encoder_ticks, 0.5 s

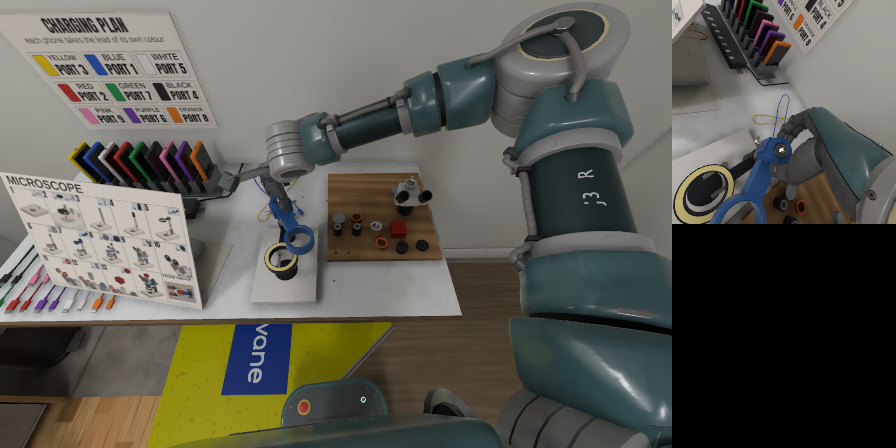R joints 106 19 -116 105 64 -51 73, 525 80 187, -3 -3 -100, 89 45 -4, 36, tips 15 19 124, 24 70 125, 6 69 125, -10 43 56, -22 42 51. Torso joints 686. Base. Head -6 55. Camera 120 -14 639, 58 -6 -81, -10 -99 0
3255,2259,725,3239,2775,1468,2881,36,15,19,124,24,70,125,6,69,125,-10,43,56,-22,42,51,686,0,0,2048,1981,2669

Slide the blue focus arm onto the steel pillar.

3250,2257,724,3236,2772,1469,2882,23,15,18,124,24,71,125,6,70,125,-10,43,56,-21,41,52,685,0,0,2048,1981,2669
